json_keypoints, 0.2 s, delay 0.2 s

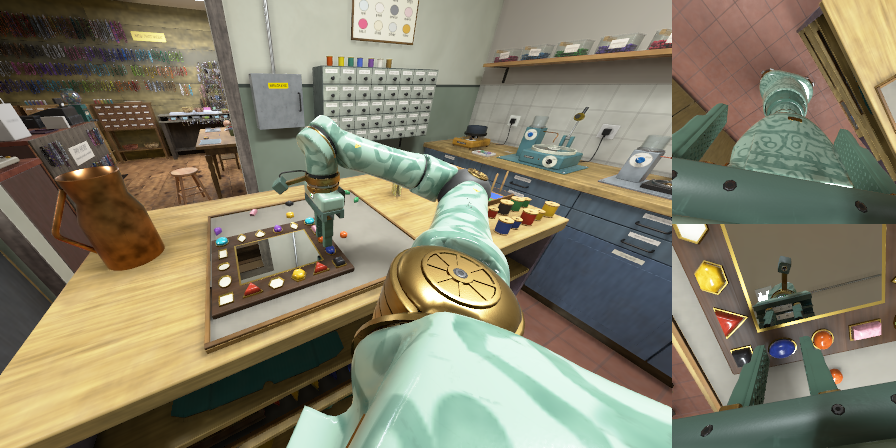R 280 -469 1130, 1 1 -100, 73 -68 0, 33. L 337 90 1392, 0 0 -100, 0 -100 0, 110. Base. Head -68 32. Camera 90 -83 1427, 33 -79 -52, -92 -38 0
{"right": {"points": [279.0, -469.8, 1249.6, 260.3, -450.8, 1129.6, 299.1, -487.0, 1129.6]}, "left": {"points": [337.0, 89.8, 1511.8, 336.9, 24.6, 1391.9, 336.7, 154.6, 1391.7]}, "base": [0.0, 0.0, 0.000], "head": [-1.179, 0.550]}

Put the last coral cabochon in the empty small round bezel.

{"right": {"points": [267.7, -553.0, 1245.8, 248.5, -534.9, 1125.8, 286.8, -571.5, 1125.8]}, "left": {"points": [336.9, 90.0, 1511.7, 336.9, 24.8, 1391.8, 336.7, 154.8, 1391.6]}, "base": [0.0, -0.1, 0.000], "head": [-1.177, 0.550]}
